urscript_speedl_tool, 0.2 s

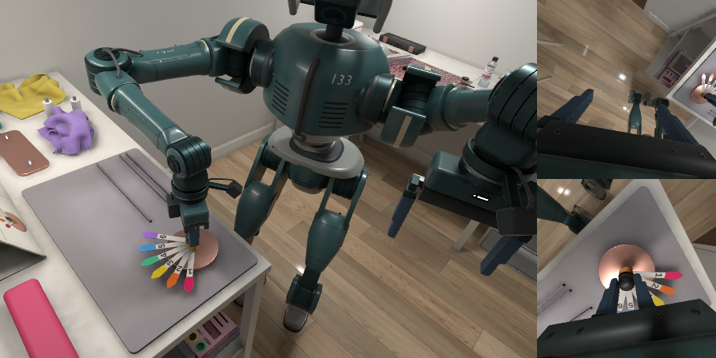R -94 600 500, 0 100 0, 34 0 -94, 26. L 268 343 300, 0 100 0, -90 0 43, 110. Base. Camera 664, 8 65 76, 99 -12 0

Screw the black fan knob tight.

speedl(in_tool([-0.001, 0.003, 0.000, 0.00, 0.00, 1.97]), a=5) # right
rq_move(254) # right
speedl(in_tool([0.000, 0.000, 0.000, 0.00, 0.00, 0.00]), a=5) # left
rq_move(0) # left
set_base([0.000, 0.000, 0.00])
